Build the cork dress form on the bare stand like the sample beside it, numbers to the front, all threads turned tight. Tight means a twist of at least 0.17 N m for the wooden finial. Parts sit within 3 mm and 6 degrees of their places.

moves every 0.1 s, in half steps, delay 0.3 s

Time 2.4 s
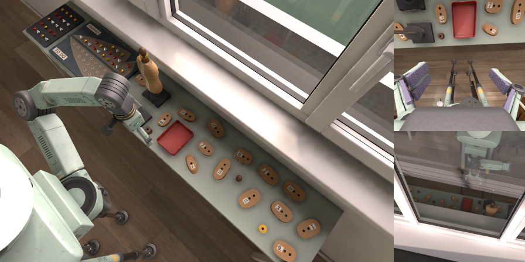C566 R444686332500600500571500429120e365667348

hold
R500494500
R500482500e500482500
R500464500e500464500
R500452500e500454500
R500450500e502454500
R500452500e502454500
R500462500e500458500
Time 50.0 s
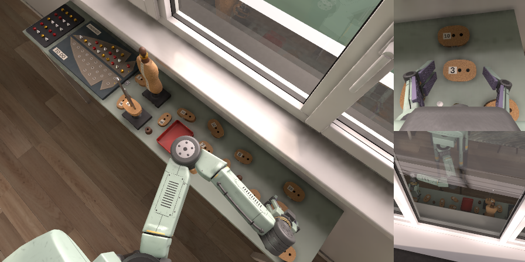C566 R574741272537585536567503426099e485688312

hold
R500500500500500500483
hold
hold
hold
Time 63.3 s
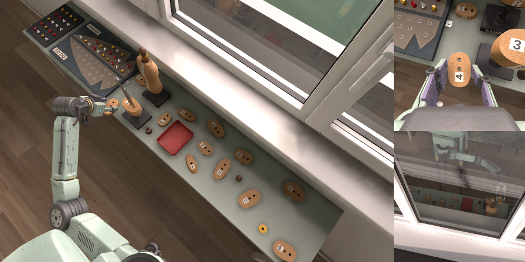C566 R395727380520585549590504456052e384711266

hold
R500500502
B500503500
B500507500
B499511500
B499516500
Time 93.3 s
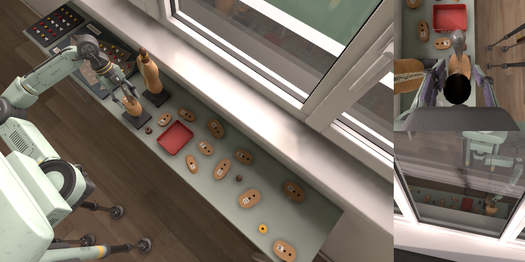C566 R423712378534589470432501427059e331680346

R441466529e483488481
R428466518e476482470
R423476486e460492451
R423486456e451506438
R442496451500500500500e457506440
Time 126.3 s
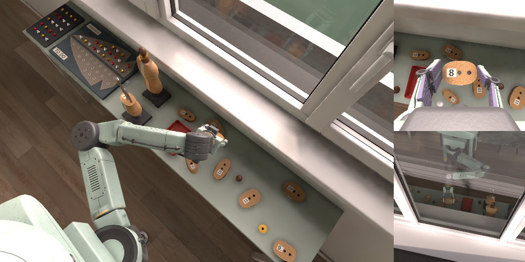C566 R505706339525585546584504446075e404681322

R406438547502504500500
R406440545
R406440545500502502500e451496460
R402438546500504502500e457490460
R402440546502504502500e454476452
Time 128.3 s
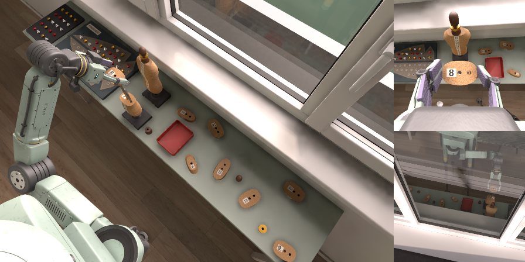C566 R424669378533584544573506432075e370679294

hold
R500512500
R500520498
R500516500
hold
hold
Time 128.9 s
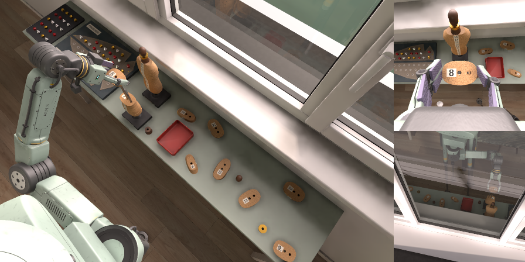C566 R424671378533584543573506432075e369681294

hold
R500530500496500500500
R500562502494500500500e494534496
R500582502494500500500
R498586500
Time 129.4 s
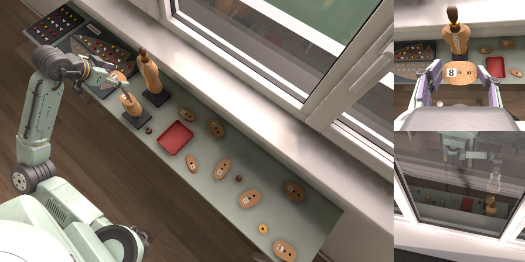C566 R424674378533584543573506432075e369683294

R498588500e490560479
R500584500e492552479
R500566498e495544484
R500546500e499530490
R500522500
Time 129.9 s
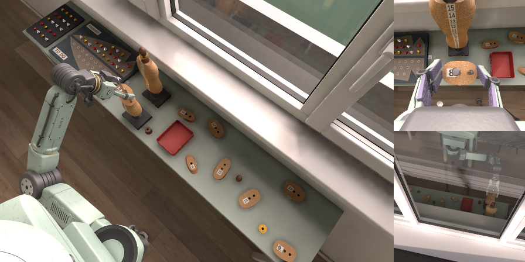C566 R424697378533585541573504432075e367698289

R500508500
hold
hold
R500500500500500500512
hold
hold
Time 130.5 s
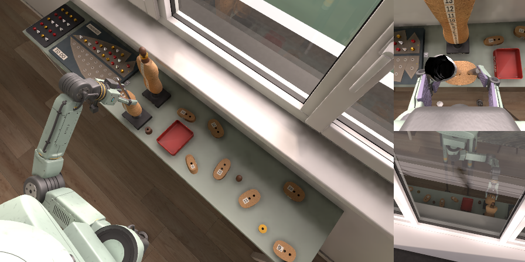C566 R424704378533585541573504432075e366702288

hold
hold
hold
R491492489
R472478468
R472468444500498500509
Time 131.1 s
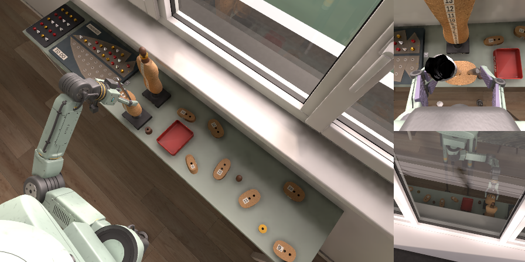C566 R424704378533585541573504432087e366702288

R492464421498496502500e475490458
R533476416496494504500e482482472
R573490420496492504500e496482498
R600502426494492504500e505480516
R608506428494492504500e510474529
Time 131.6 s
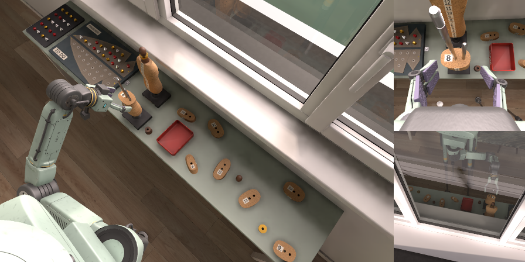C566 R420698367532585541574504433094e362701281

R608508428494492504500e517464539
R610508429496492502500e519444540
R610508429496492502500e519420538
R608510426494494502500e534422551
R610510427494494502500e553426566
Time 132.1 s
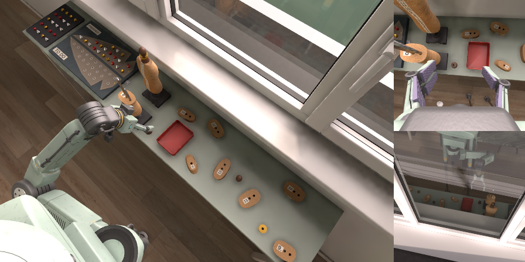C566 R444697346525588540579505439096e364694285

R610512427496494500500e568428572
R606512428496496500500e582430573
R608514424496498500500e596430574
R608516424496498500500
R604518424496498500500e629446569
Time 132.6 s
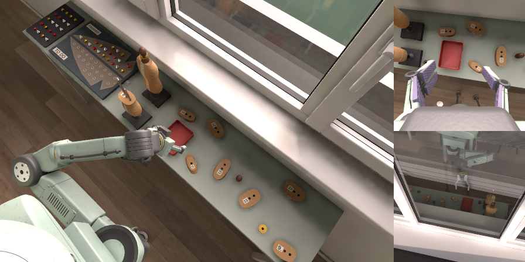C566 R473700327521590539584505445096e375674300

R605522422498498500500e641454564
R603526422498500500500e649454546
R601528422e653472538
R599530420e660486529
R597534419e665514523
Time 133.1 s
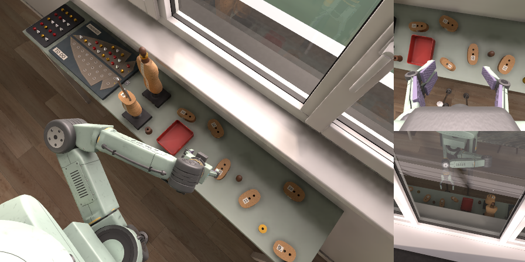C566 R501704307518591537585504448096e407657318

R593536417500502498500e660518507
R591536413e654504486
R587534415502502496500e641492467
R585534411504502494500e638494455
R586534409504504494500e635502443
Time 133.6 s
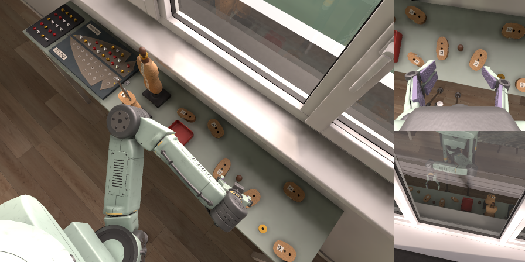C566 R530714282518591537585505447096e459654323

R584534408504504494500e628508432
R582534406504502494500e620514425
R580532406506502494500e611516417
R580532404506502494500e604522410
R571528415506502494500e583522416
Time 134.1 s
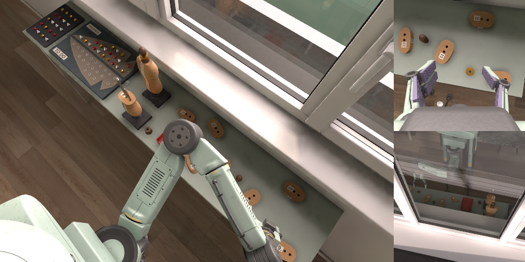C566 R550723260521589540584504446096e489653311

R553522436504502494500e557518434
R531512462
R513504485
hold
hold
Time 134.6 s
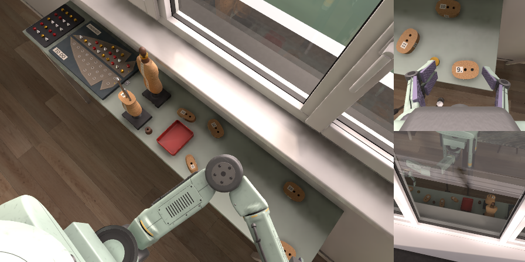C566 R569731236525585546584504446096e515659287

hold
hold
R504522506
R505542510
R507552513
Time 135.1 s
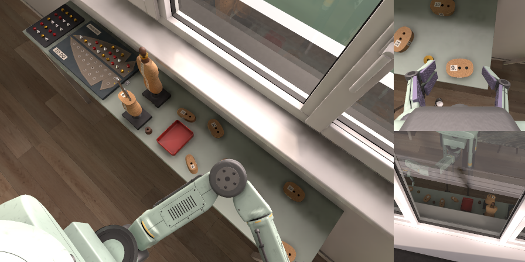C566 R570731235526585545584504446096e515659287

R507550513e506522502
R505538508
R504524504
R502512502
hold
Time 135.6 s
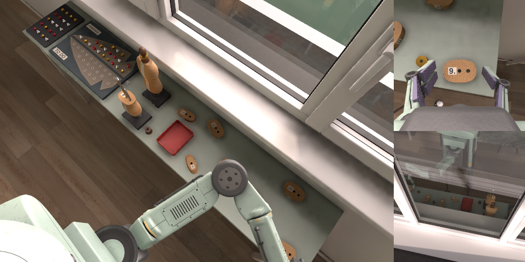C566 R572741238525585545584504446096e516665288

hold
R500500500500500500481
hold
hold
hold
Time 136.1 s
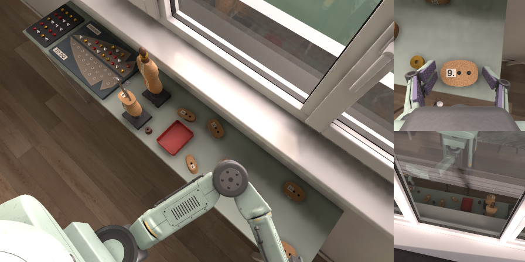C566 R572744239526585545584504446096e516666288

hold
hold
R500496498
R496472494500500500495
R491448487
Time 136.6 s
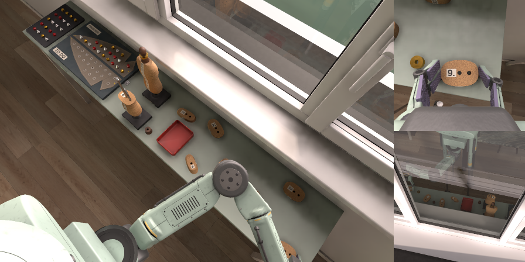C566 R572744239526585545584504446081e516666288

R489438485e493464493
R491444487e493466493
R497466492
hold
hold
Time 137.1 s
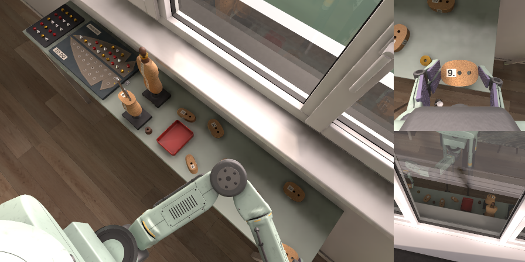C566 R571734236526585545584503446081e515662288

hold
R480490522
R458476545
R438464567e435466563
R425456580e416458572
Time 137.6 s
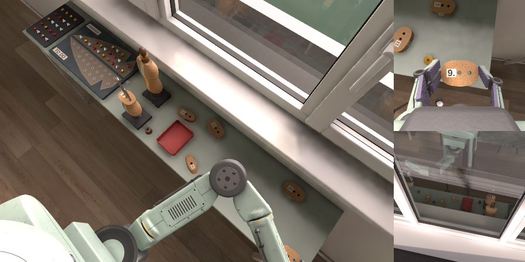C566 R569730237526585545584504446081e513659289

R423454584e404464573
R423456584e404492575
R421456586e397514578
R419454588502500502500
R419454588
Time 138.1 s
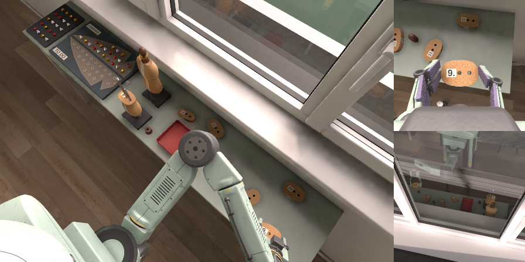C566 R550719257526585545584503445081e491652308

R421454584
R419454588e351494534
R419456588502500504500e346496522
R417454586e348516516
R419456582500500502500e359536507
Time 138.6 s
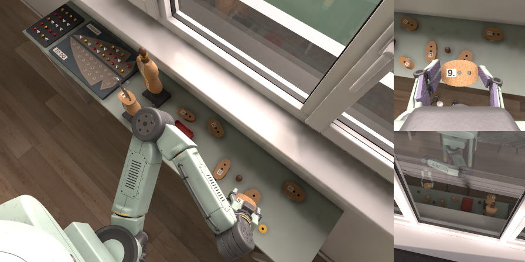C566 R529707281527585545583503445081e456653323

R419458584e352530490
R417460586502502502500e344512465
R417458584e353512452
R415458583e368526449
R415460583500502500500e379524438
